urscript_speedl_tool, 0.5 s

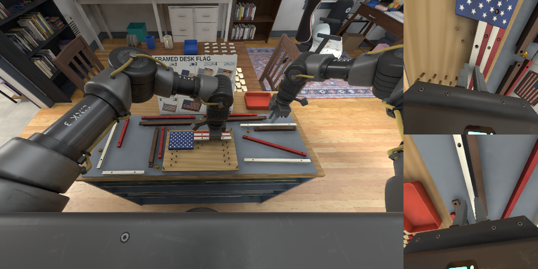R 356 569 477, 0 100 0, 1 0 -100, 17. L 52 576 370, -1 99 11, -2 -11 99, 12. Base. Head 0 56. Camera 637, 0 83 56, 100 0 0

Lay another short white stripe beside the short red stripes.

speedl(in_tool([0.000, 0.000, 0.000, 0.00, 0.00, 0.00]), a=5) # right
rq_move(215) # right
speedl(in_tool([0.000, 0.002, 0.016, 0.14, 0.00, 0.00]), a=5) # left
rq_move(255) # left
set_base([0.000, 0.000, 0.000])
set_head([0.00, 0.00])
